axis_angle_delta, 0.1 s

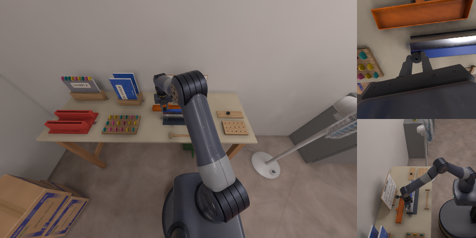R 589 251 111, -1 0 -100, 17 -98 0, 25. Base. Head 0 52. Camera 17 154 723, 62 0 -79, 0 -100 0

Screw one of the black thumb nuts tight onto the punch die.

position: 0.0 0.0 0.0; rotation: 0.00 0.00 -1.00 17.3; gripper: 1.5
base: 0.0 0.0 0.0
head: -0.1 0.0
